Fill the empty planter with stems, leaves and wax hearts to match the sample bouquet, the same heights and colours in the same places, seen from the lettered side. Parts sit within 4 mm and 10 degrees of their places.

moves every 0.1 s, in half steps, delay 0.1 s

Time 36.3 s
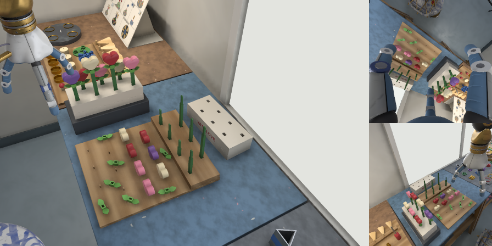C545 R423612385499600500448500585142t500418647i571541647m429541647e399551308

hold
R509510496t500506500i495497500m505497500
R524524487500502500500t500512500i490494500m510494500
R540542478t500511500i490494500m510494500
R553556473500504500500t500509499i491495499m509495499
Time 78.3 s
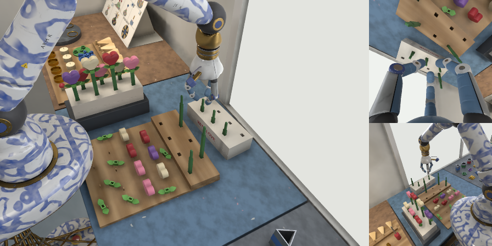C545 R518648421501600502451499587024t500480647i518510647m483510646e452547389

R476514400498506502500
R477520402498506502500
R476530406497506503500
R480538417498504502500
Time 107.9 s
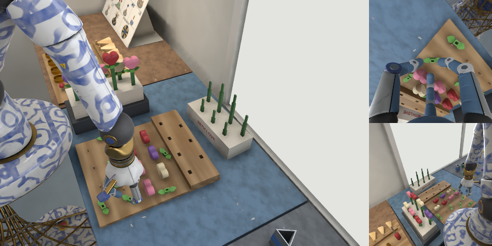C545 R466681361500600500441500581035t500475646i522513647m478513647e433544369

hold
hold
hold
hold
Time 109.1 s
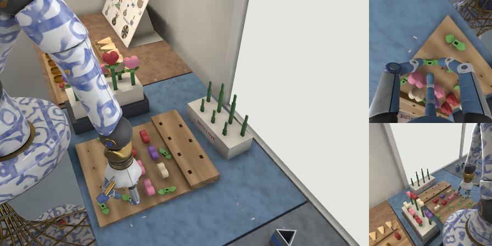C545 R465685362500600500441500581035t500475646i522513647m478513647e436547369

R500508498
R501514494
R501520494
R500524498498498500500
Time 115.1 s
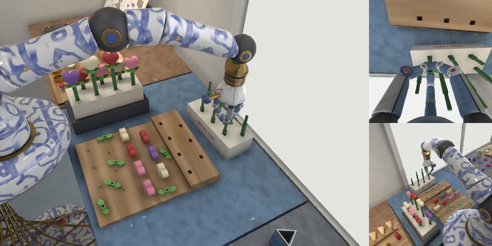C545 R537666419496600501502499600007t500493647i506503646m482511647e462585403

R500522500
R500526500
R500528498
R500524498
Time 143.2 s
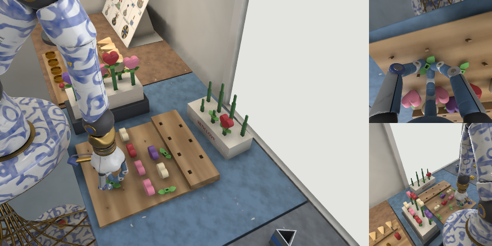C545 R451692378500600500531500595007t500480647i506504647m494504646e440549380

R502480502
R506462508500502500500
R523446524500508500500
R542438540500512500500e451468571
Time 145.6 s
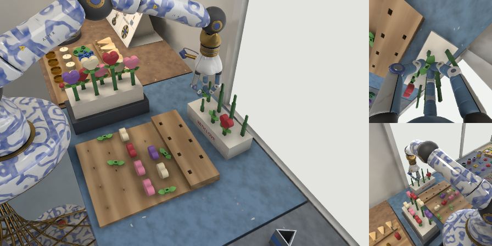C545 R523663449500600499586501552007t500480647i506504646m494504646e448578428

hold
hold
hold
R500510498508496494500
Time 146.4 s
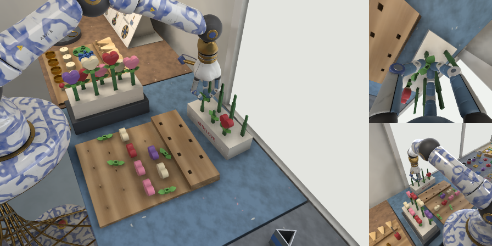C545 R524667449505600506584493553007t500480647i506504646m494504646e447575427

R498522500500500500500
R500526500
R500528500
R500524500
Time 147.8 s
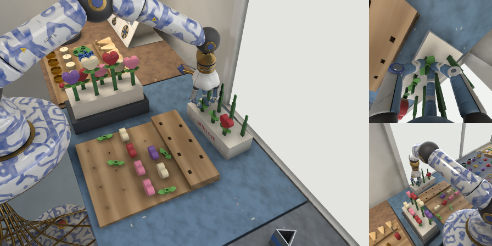C545 R523676449505600506584493553009t500478647i506505647m493505647e449579427

Rt500497500i503501500m497502500
Rt500492500i513506500m488507500
Rt500492500i516508500m486508500
Rt500495500i512506500m489506500
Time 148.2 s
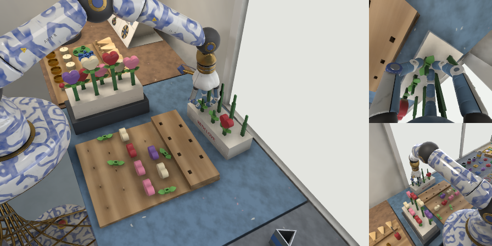C545 R523676449505600506584493553023t500473647i513508646m487508646e449579427

Rt500500499
R500490500t500503499
R500474498t500505500
R494462488
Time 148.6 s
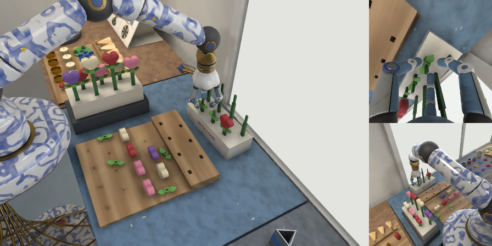C545 R523674449505600506584493553036t500472646i522513647m478513647e449578427

R485456474500502502500
R475462455t500496500i504502500m495502500
R464474434498504502500
R457486420497506503500i504502500m496502500
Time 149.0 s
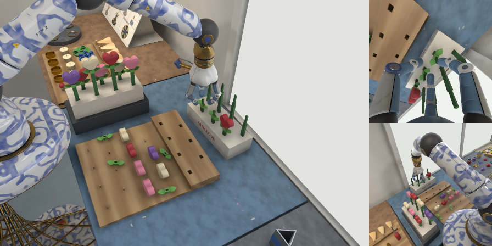C545 R520666441505600506585493552038t500473647i523514647m476514647e445570424

R454498414497506503500
R455506412497504503500e481464477
R454512416497504503500e485470478
R452516415495506503500
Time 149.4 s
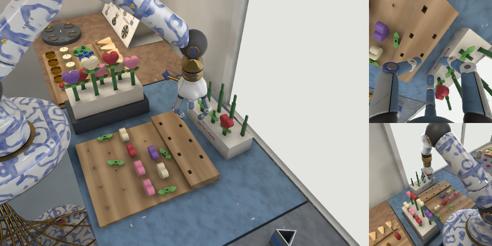C545 R509666422503600504587495549044t500470647i526515647m474515647e440559418

R454518414495506503500
R456522416497504503500
R456526416497504503500
R457532418497506503500
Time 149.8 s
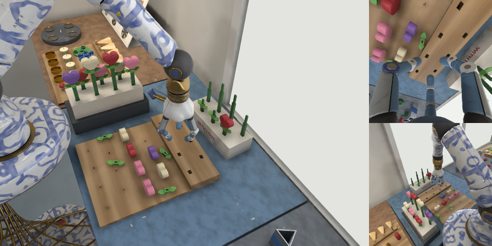C545 R499671404502600502589497545044t500470647i526515647m474515647e438553411

R458536423
R467536439498502502500
R477534456498502502500
R487526476498502502500
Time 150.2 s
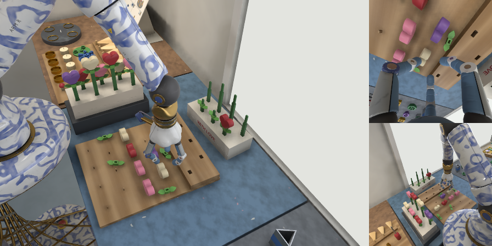C545 R491678388500600501590499543044t500470647i526515647m474515647e441552404

R494512490
hold
hold
hold
R502508502
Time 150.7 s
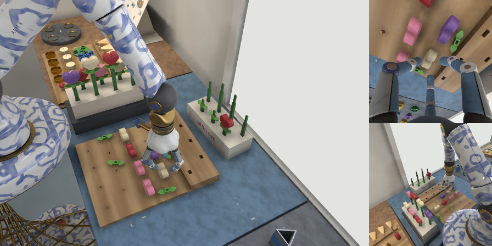C545 R490681386500600500591500542044t500470647i526515647m474515647e442554402

R501516504
R502522502
R502524500
R500522500
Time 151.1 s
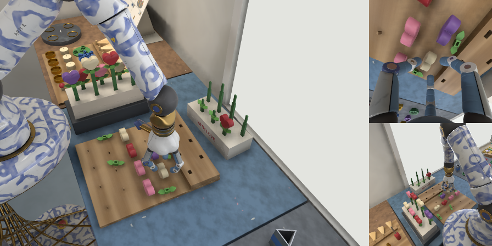C545 R490684387500600500591500542044t500470647i526515647m474515647e444556403

R500516500t500502500i498499500m502499500
R500510500t500503499i496498499m504498499
R500506500t500502500i498499500m502499500
Rt500503499i497498499m503498499
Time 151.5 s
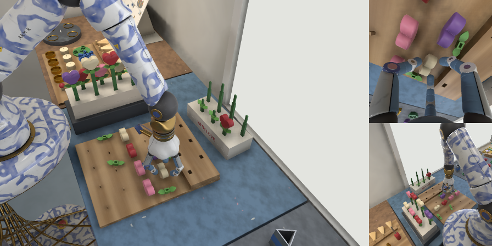C545 R490688387500600500591500542041t500472647i525514647m475514646e446558402

Rt500500501i500500501m500500501
Rt500502500i498499500m502499500
Rt500504500i497498500m503498500
Rt500501499i498499499m502499499
Rt500504499i494497498m506497498
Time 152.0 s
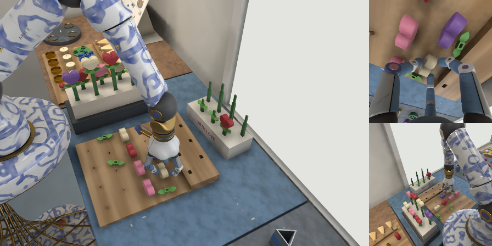C545 R490688387500600500591500542035t500474646i522513647m478513646e447558402

Rt500500501i501500500m500500501
Rt500503499i497498499m503498499
Rt500504498i495497498m504497498
Rt500505498m506496497
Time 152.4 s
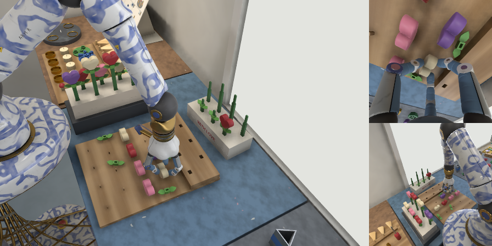C545 R490688387500600500591500542030t500476646i520511646m480512646e447558402

hold
Ri497497499m503498499
Rt500505499m502498500
R500498500i499497500m501498500
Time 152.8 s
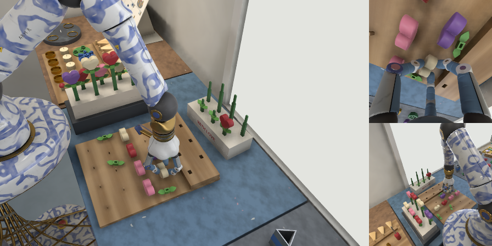C545 R490688387500600500591500542025t500478646i516510645m484510645e447558402

R500482500i498497499m502497499
R502464502
R509448516
R519438535500498500500
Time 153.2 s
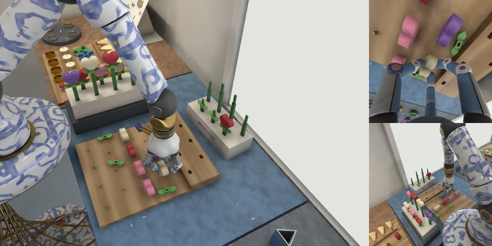C545 R490684387500600500591500542025t500478646i517510645m484510645e444556403

R529438554e469484536
R536444568500496500500
R542452577500496500500t500505498i499496499m501496499
R543458580500496500500
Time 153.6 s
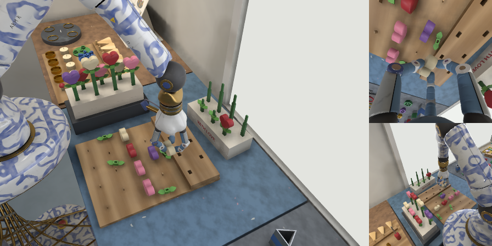C545 R496671398500600500590500544024t500478646i516510645m484510645e438552409

R543464582500496500500
R543468582500496500500
R544472584500496500500
R546476584502496500500
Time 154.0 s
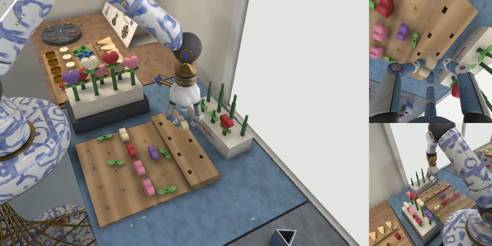C545 R505663416500600499588500547025t500478646i517510645m483510645e438555416

R548478585502496498500
R546482584500496498500
R544488584500496498500
R542496577502496498500
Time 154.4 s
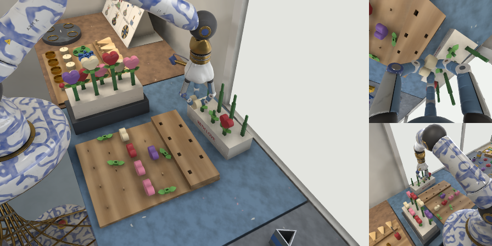C545 R516658435500600499587501550025t500478646i517510645m483510645e442564423

R532508557t500506498m500497500
R521516535500498498500
R509512516
R503502505
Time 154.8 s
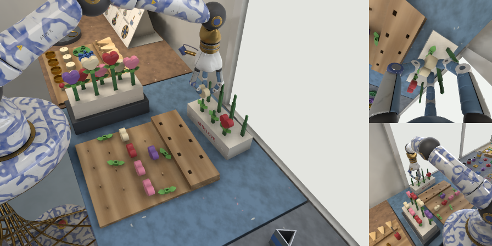C545 R523659448500600499586500551025t500478646i517510645m483510645e447575426

R500498500502500500500t500505498i500496499
hold
hold
R500508498502498500500
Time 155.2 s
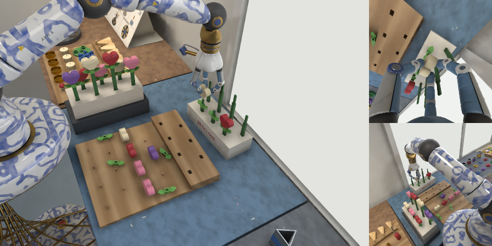C545 R523659449500600500586500552025t500478646i517510645m483510646e448576426

R498516498503498503500
R500518500502498502500
R500516500
R498516502
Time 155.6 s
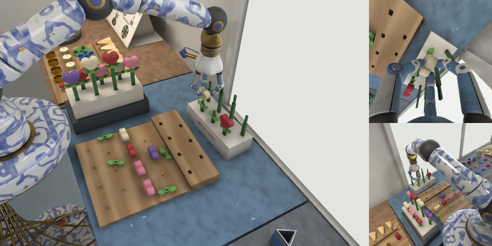C545 R523662448499600501585501553025t500478646i517510645m483510646e449577426

R498518500
R500518500
R500516500e504514511
R500508500e503508507
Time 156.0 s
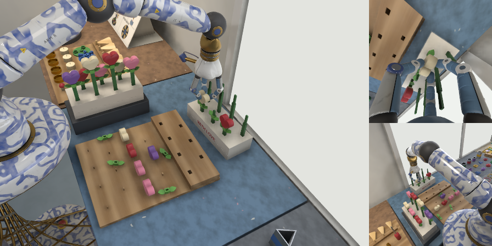C545 R523666449498600501585501553025t500478646i517510645m483510646e449579426

R500502500500500500500e502502500
hold
hold
Rt500504498i500497500
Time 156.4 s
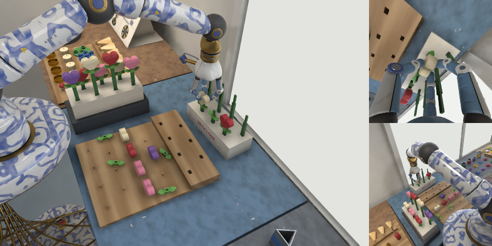C545 R523667449498600501585501553025t500478646i517510645m483510645e449580427

Rt500501500i500499500m500499500
Rt500499500i501500500m499500500
Rt500499500i501501500m499501500
Rt500498500i502501500m498501500
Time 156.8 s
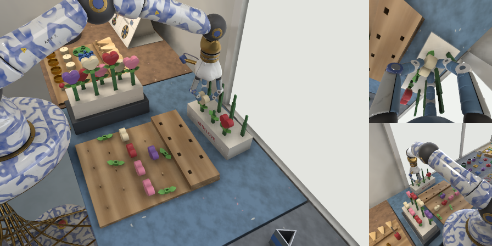C545 R523667449498600501585501553026t500476646i517510645m483510645e449580427

Rt500498500i503501500m497502500
Rt500494500i506503500m493503500
Rt500495500i506503501m493503501
Ri505503501m494503501
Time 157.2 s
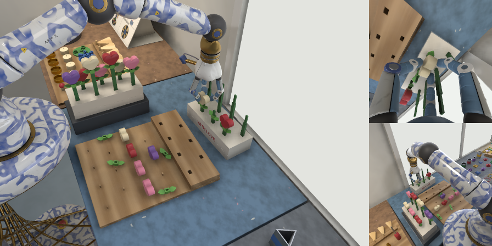C545 R523667449498600501585501553035t500472646i521512645m479513645e449580427

Ri504502501
R500496500
R498480500
R495462495
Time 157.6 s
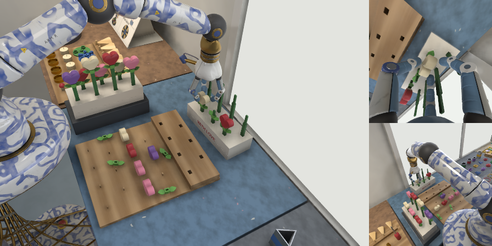C545 R523667449498600501585501553043t500470646i525514646m475515646e449580427

R481454477
R465456457500502500500
R448470439500504500500
R435486426498506500500
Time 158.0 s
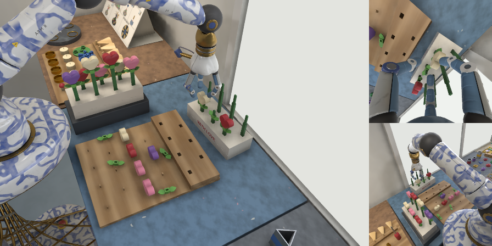C545 R517658442499600502585500552043t500470646i526515646m474515646e444569425

R429498416498506502500
R429508416498504502500
R430516418498504502500e463454475
R432520419498506500500e469462474
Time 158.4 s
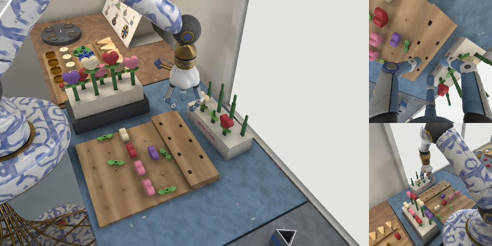C545 R502658424500600501587500549043t500470646i526515646m474515646e434554419

R431524417e474466469
R432530419500504502500
R432536421500506502500
R435542424
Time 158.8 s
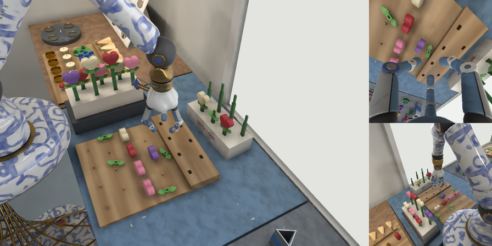C545 R487664406500600501589499545043t500470646i526515646m474515646e428546412

R438550428498504500500
R445556434498504500500
R463554457
R479548475500502502500
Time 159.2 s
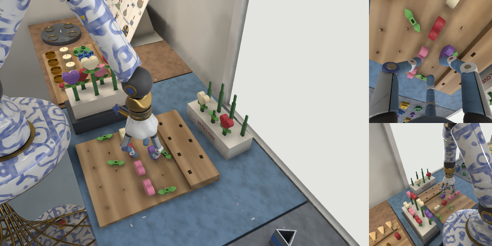C545 R474676391501600500590499543043t500470646i526514646m474515646e430544404

R492528490
hold
R498500500
R500500500
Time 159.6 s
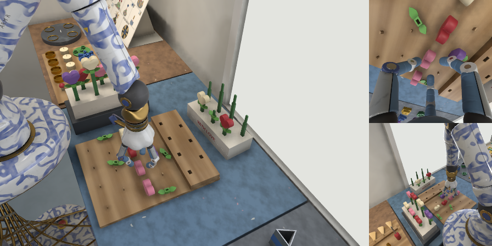C545 R472681389500600500591500542043t500470646i526515646m474515646e435547402

hold
R500508500
R498516500
R500522500
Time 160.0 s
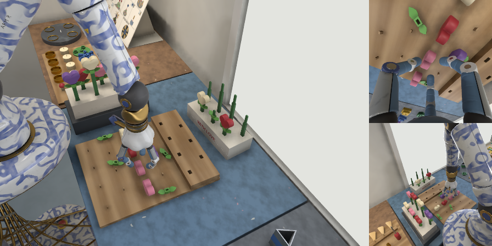C545 R472682389500600500591500542043t500470646i526515646m474515646e435547402

R500524500
R500522500
R500516500t500502500i498499500m502499500
R500510500i497499499m503498499
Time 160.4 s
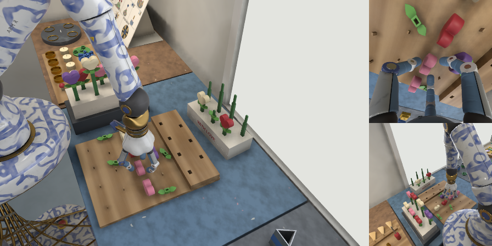C545 R472687389500600500591500542043t500470646i526514646m474515646e439550401

R500506500t500505498i494497498m507496498
Rt500501500i500500501m501500500
Rt500503499i497498499m503498499
Rt500499501i501501501m499500501
Rt500503501i497498501m502499501
Ri498499501m502499501
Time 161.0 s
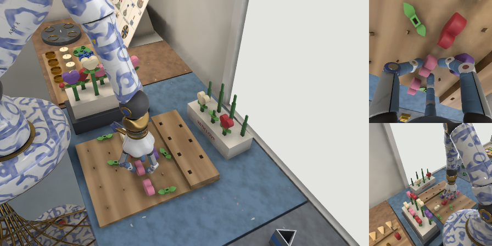C545 R472688389500600500591500542035t500474646i522513646m479512646e441551400

Rt500504501i497498501
Rt500503499i496498499m504498499
Rt500502500i499499500m501500500
Rt500504498i496498498m503498498
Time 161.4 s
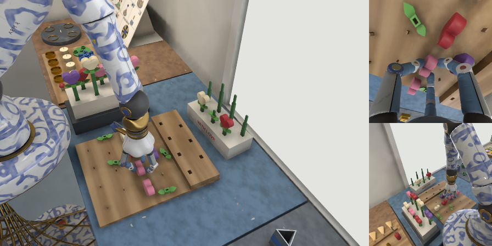C545 R472688389500600500591500542029t500477647i519511647m481511646e440551400

Rt500505498i494496498m505496498
Ri495497498
Rt500505498i496496498
Ri498497499m503497499
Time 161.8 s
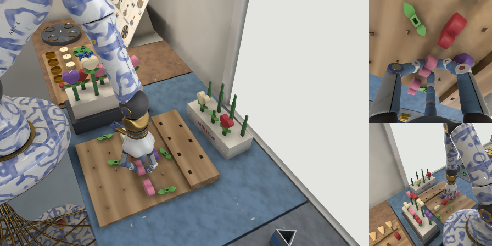C545 R472688389500600500591500542025t500478646i517511646m483510645e441551400

Rt500504499i499497499m501498499
Rt500503499i500498500
R500496500i501498500m500498500
R500480500t500503499m499498500
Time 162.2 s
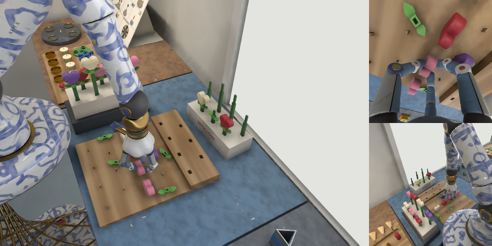C545 R472688389500600500591500542025t500478646i517510646m483511645e441551400

R503462503t500502499
R518446512i501499500m499499500
R535438526498498500500e463480535
R554438541498496500500t500503499m499499500e473492539
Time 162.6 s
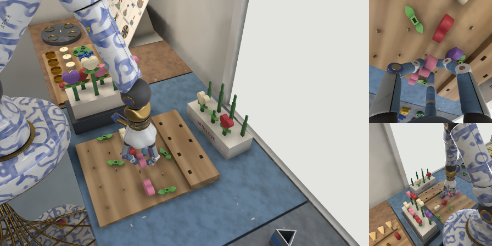C545 R475679391500600500591500542026t500477646i518511646m482511646e435547402

R566444552500496500500t500504499i500498500m501497500e486502534
R571454555500496500500t500505498i499497499m501497499
R575460558500496500500m502497499
R577466559500496500500t500503499i500498499m500498499
